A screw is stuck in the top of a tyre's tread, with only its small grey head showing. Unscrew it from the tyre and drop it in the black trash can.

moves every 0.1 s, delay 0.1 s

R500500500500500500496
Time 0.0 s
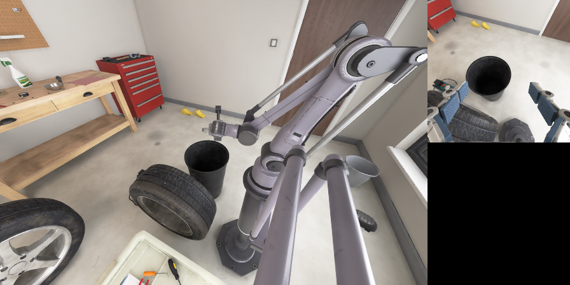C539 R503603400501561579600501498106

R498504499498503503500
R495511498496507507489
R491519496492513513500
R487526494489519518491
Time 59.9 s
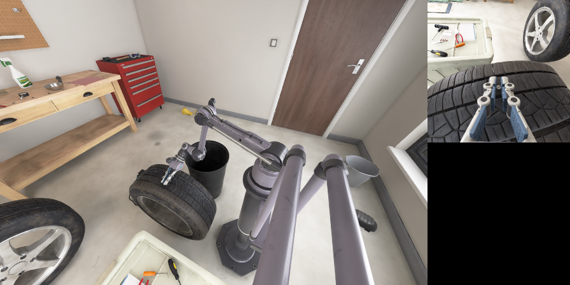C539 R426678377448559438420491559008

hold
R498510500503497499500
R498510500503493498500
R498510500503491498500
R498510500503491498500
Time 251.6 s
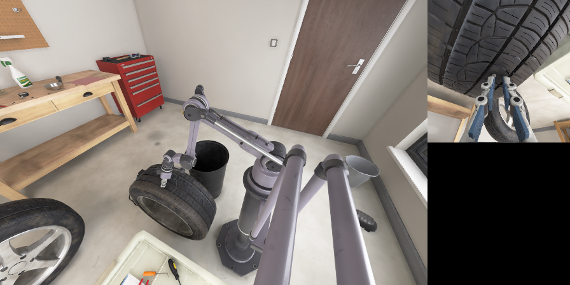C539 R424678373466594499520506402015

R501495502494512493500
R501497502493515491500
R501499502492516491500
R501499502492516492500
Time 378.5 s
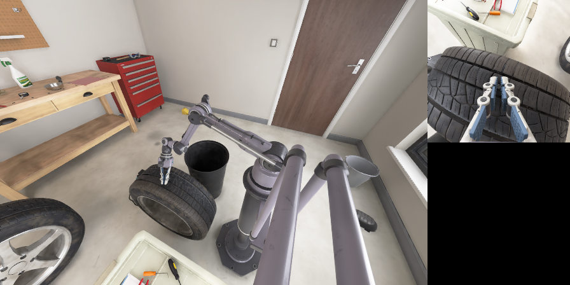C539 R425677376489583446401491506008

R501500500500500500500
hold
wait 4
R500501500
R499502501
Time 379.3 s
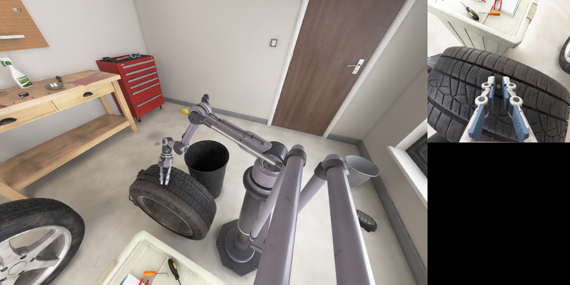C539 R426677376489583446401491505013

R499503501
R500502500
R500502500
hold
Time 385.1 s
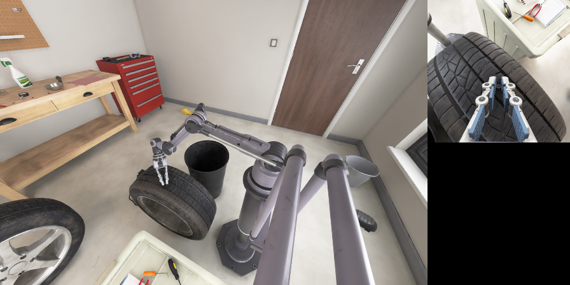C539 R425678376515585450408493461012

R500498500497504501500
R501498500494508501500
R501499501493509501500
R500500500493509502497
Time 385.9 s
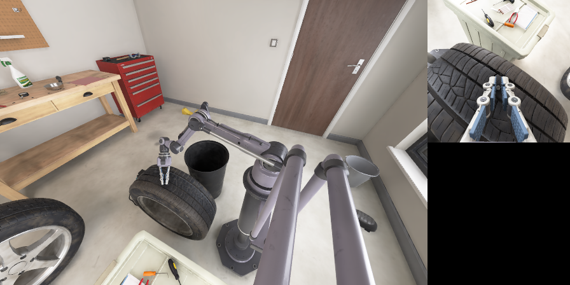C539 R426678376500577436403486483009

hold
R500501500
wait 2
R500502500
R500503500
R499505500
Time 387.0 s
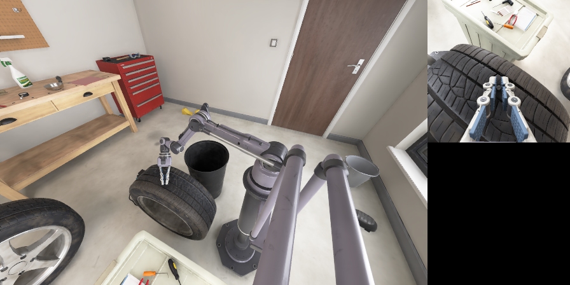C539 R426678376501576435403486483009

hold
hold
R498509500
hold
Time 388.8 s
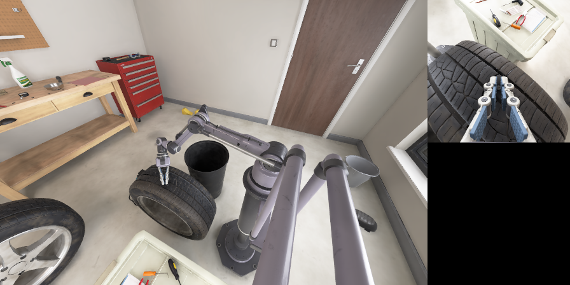C539 R425678376508578438405487471006

R498509504504499501500
hold
hold
R498509504504499501500
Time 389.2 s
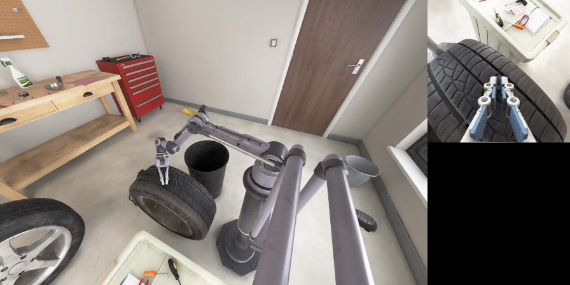C539 R425678376510579439406487468006

R498509504505497501500
R498509503505496502500
R498509503505496502500
R498509504505496501500
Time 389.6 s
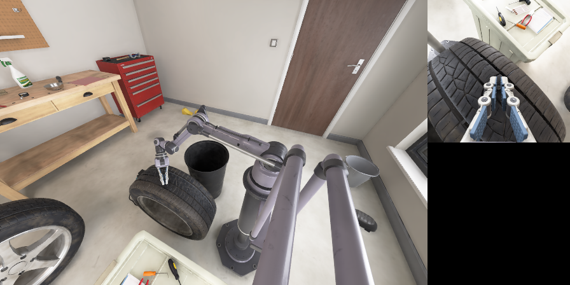C539 R425678376512580441408487464006

R498509505504497501500
R499509505504498501500
hold
hold
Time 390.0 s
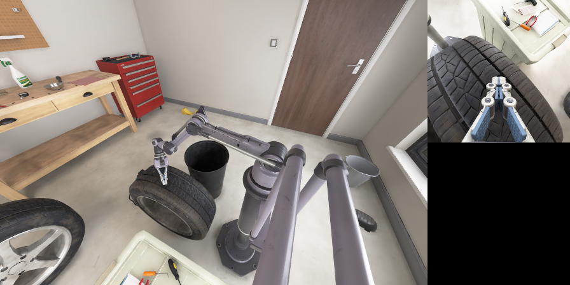C539 R425678375515581443410487458000

R499505502
R499503500503501501510
R498501500502501501507
R498500500
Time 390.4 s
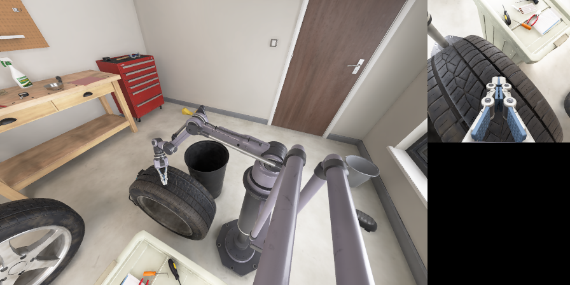C539 R426678375515582444410487457000

R500499503502505499500
R500498504502508498500
R500499504501509497500
R500500502501509497500
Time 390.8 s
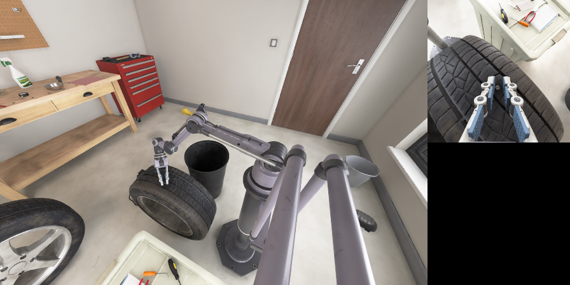C539 R425677376512582445408489463016

R500501501501506498500
R500501500500502499500
R500500500
hold
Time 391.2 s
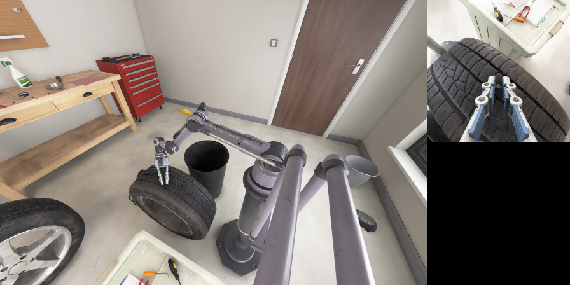C539 R425678376510582444405492471013

R500499500
hold
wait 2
R500500499501501502500
R501500498503503505497
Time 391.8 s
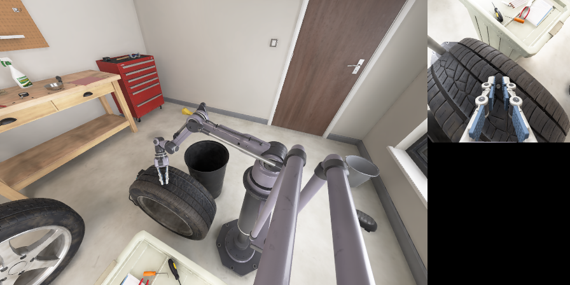C539 R425677376510582444405492471013

R502500498503504505500
R502500499503504505500
R501501500
R500501500
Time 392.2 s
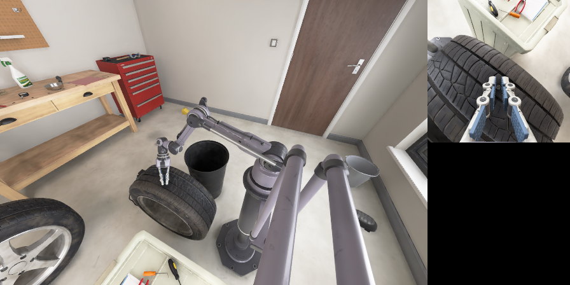C539 R426677375501585447404486476010

hold
R500501500
hold
hold
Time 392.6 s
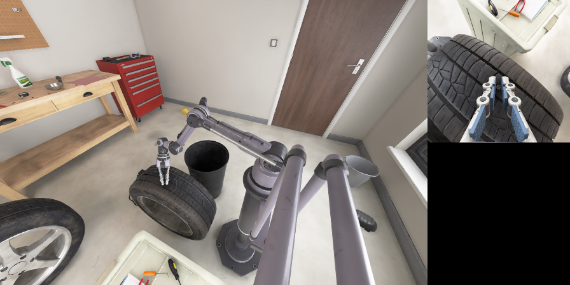C539 R426678375501585448404486476010

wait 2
R500501500
R500502500
R500503500
R500505500
R499507499
R499509499
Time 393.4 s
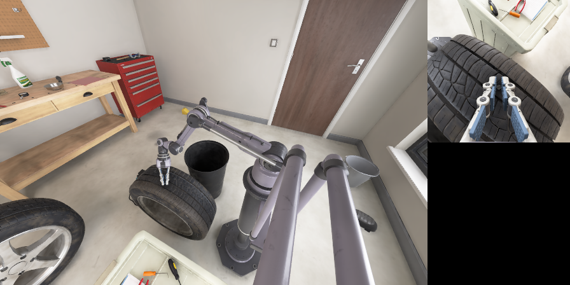C539 R426678375501585447404486476010

R498511499501500501490
hold
hold
hold
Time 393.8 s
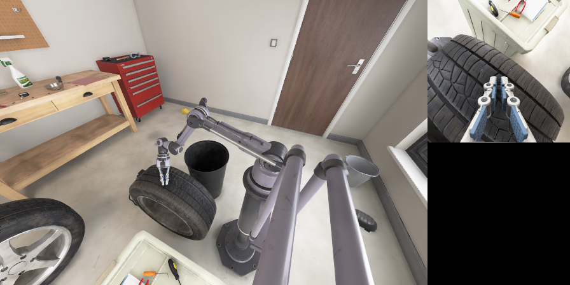C539 R426678375501585447404486476007

hold
R498511499
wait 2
R498511500501499500500
R498511500501498500500
R498511500502497501500
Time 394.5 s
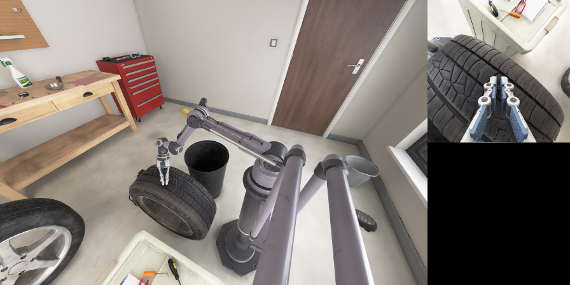C539 R426678375501585447404486475006

R498511500502496501500
hold
hold
hold
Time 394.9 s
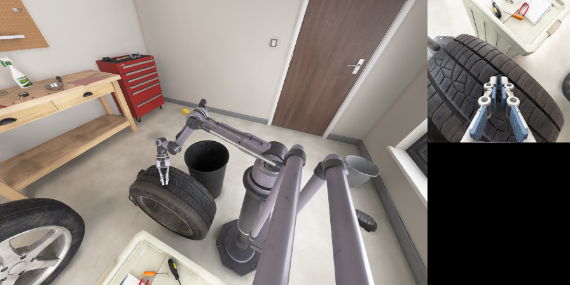C539 R426678375504584447405487471006

hold
hold
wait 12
R498511502502499501500
R497511503502497501500
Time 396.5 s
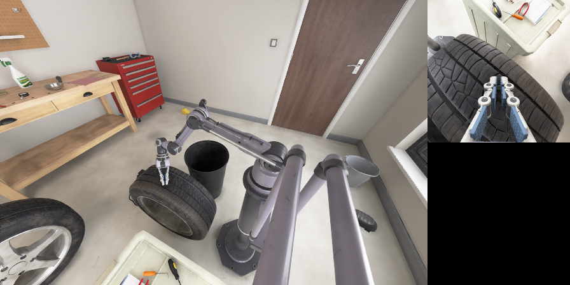C539 R426678375504584447405487471006

R497511503503496501500
R497511503503497501500
hold
hold
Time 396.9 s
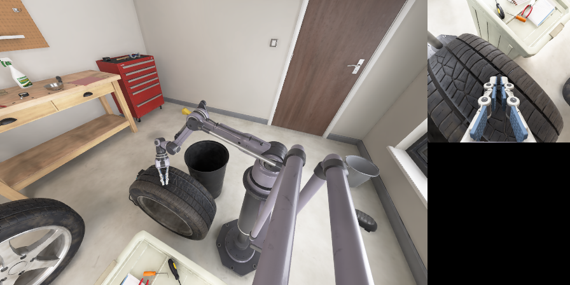C539 R426678375507584446407487467006

R498507501503500502510
R499504499503500502506
R500502499
R499500500501499501500
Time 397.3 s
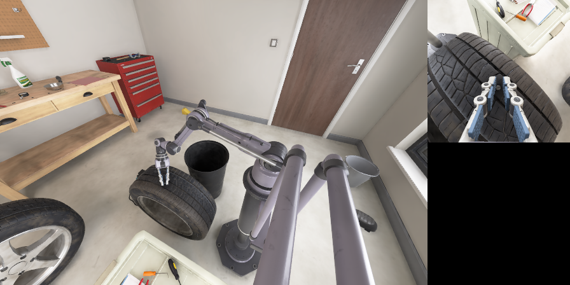C539 R426678375506585448407487466013

R499499500500495500500
R500498501499491499500
R500499502497488499500
R500500502497489500500
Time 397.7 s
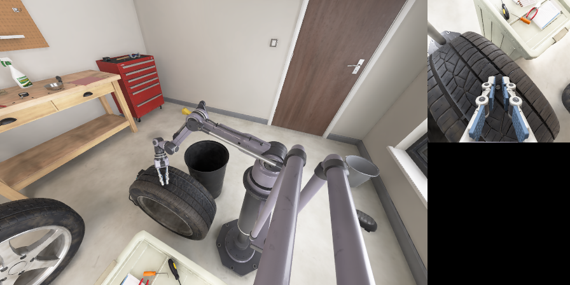C539 R426677376512584448410487458012

R500501501498494500503
R500501500500498500503
R500501500500500500495
R500501500500500500500
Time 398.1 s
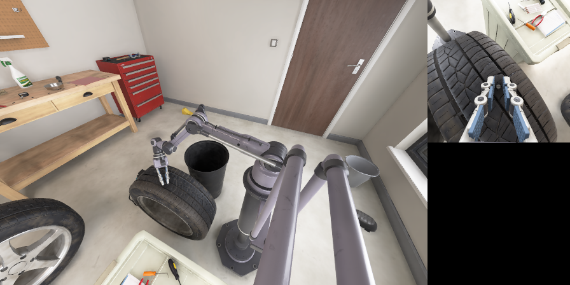C539 R426678376516583447414486451015

hold
hold
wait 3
R499501500
R499502500
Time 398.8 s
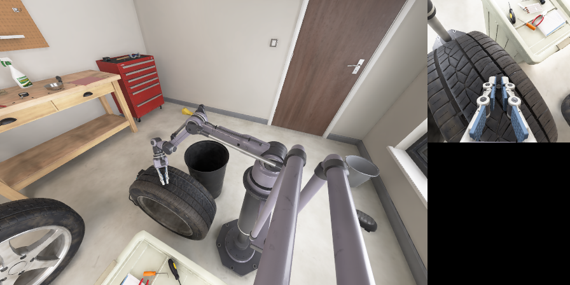C539 R426678376516583447414486451009

R499504500
R499506500
R499508499
R499510499
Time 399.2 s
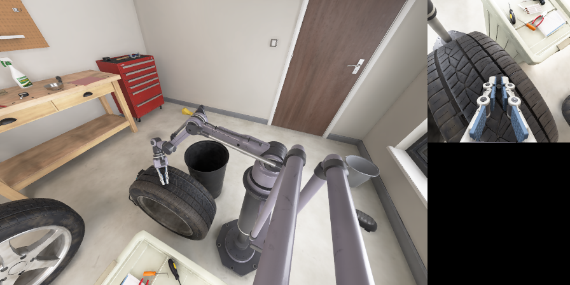C539 R426678376517583447414486451009

R499511499501500501491
R499512499
hold
hold
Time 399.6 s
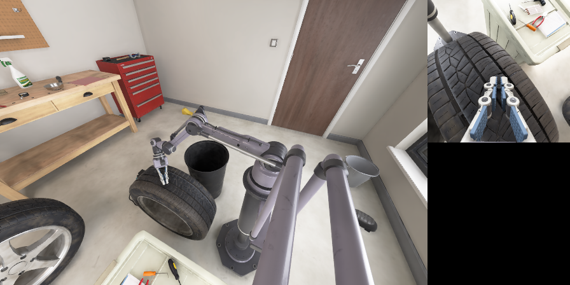C539 R426678376518583447414487450001

hold
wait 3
R498507498
R499504499501501502510
R499502500501501501507
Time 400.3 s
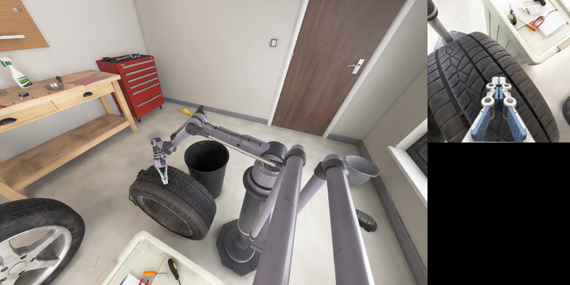C539 R426678376518583447414486450000

R499500500
R499499499
R499498499500500501497
hold
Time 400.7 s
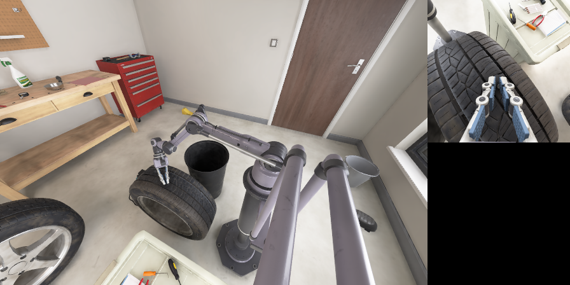C539 R426678376517583447414486451012

R499500500
R499501500
R500501500
R500501500
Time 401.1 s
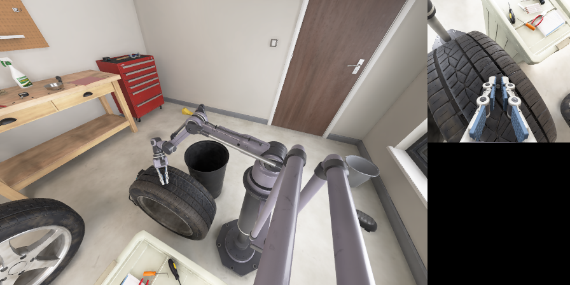C539 R425677376516583447414486451010

R500501500
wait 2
R500501500
hold
R500502500
R500504500
R500506500
R500508500
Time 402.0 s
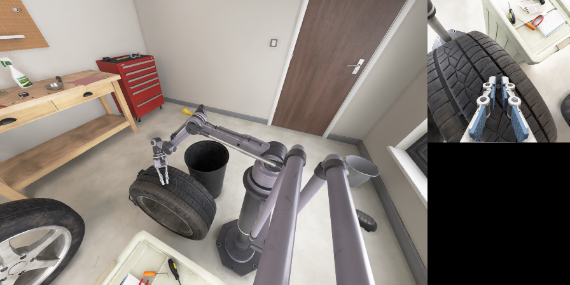C539 R426678376517583447414486451009

R499510499
R499511499
R499512499
hold
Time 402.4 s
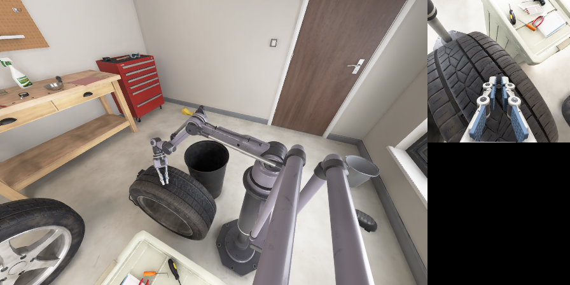C539 R426678376517583446414486451009

hold
R499512499501501502495
R499512499501501502495
R499512499501501501495
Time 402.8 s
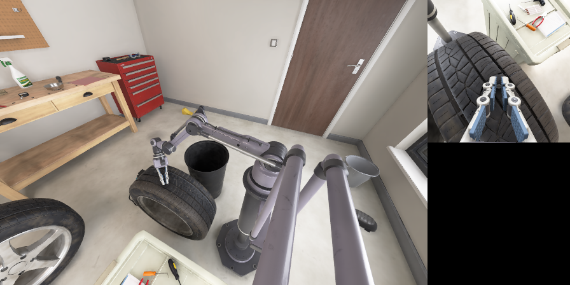C539 R426678376517583446414486451008

hold
R498512498
R497511498502500502500
R497511497
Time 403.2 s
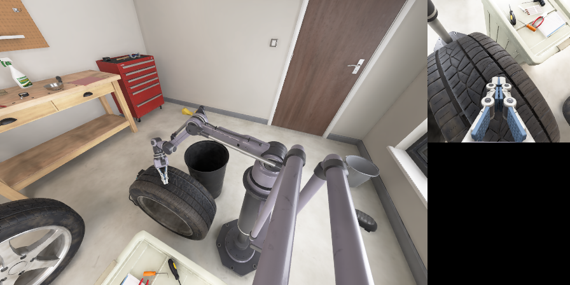C539 R426678377518582446414486451000

hold
hold
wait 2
R498507499
R499504499501501501507
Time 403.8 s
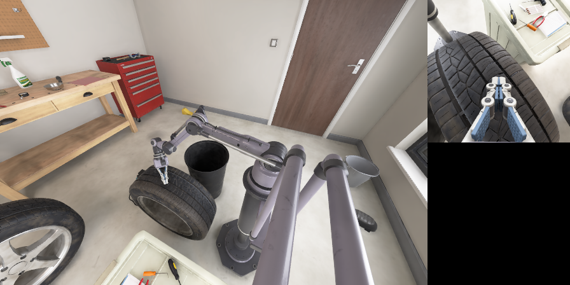C539 R426678377518583447414486450000

R499502500
R499500500500501501500
R499499500498506500500
R500499500497512499500
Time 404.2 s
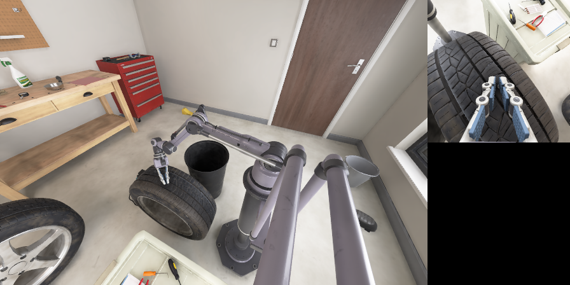C539 R426678376517583447414486451012

R501499500496514499500
R501499500495514499500
R500500499495514499500
R500500499495514499500
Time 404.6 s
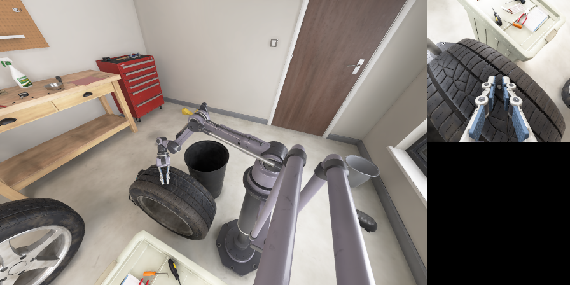C539 R426677376506579438405485472013

R501500500495514499500
R501500499494513500497
R500500499494513500500
R500501500495513500500
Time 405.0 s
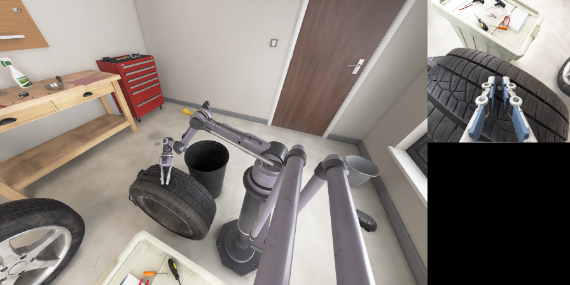C539 R426677376493573432401485494010

R500501500497508500500
hold
hold
hold
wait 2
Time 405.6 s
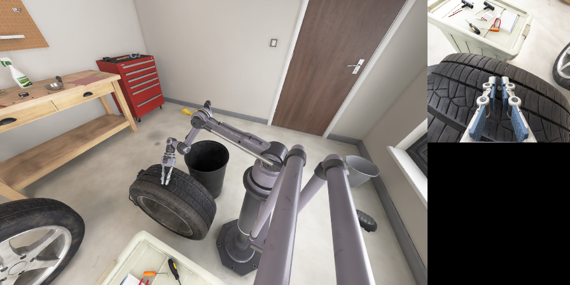C539 R426678376486571431401485504010

R501501501
R501502501
hold
R500502500
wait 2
R500503500
R500505500
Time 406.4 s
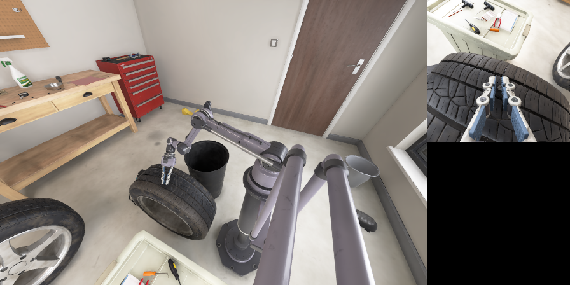C539 R426678376486570430401485504010

R500507499
R500508499
R500510499
R499511499
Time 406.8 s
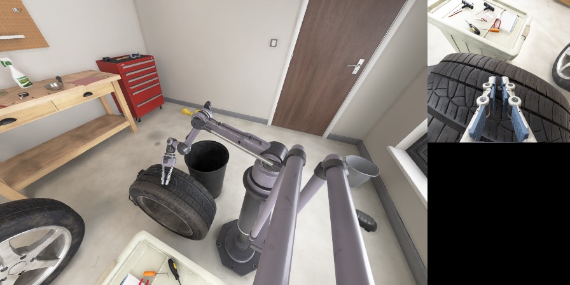C539 R426678376486570430401484504010

hold
hold
R499511499
R499512499502501499490
hold
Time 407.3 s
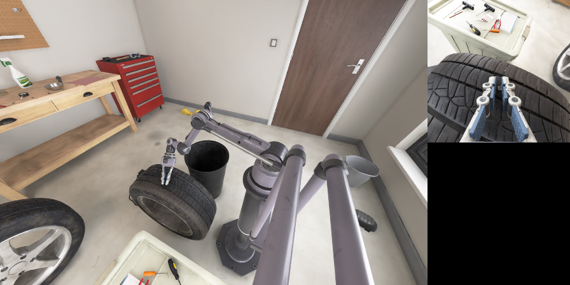C539 R426678376487569429401485504010

hold
hold
hold
R501512500503500500500
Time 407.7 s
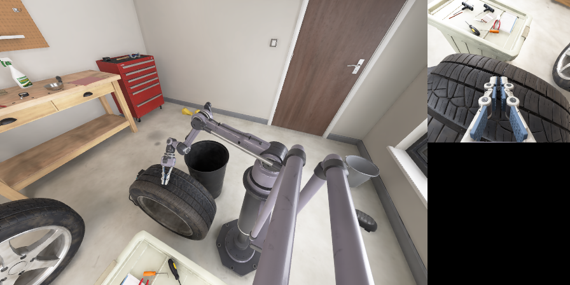C539 R426678376486569429401485504005

hold
hold
R500512500504499499500
R500512500504497499500
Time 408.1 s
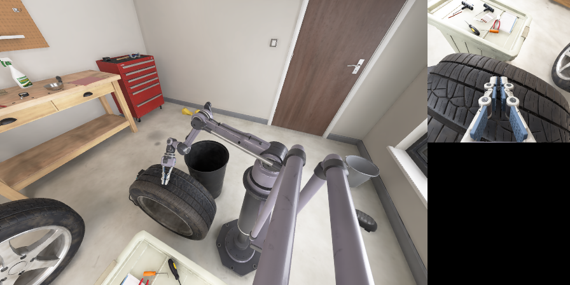C539 R426678376486569429401484504005

R500512500505495499500
R500512500505495499500
R500512500505495499500
R500512500505496499500
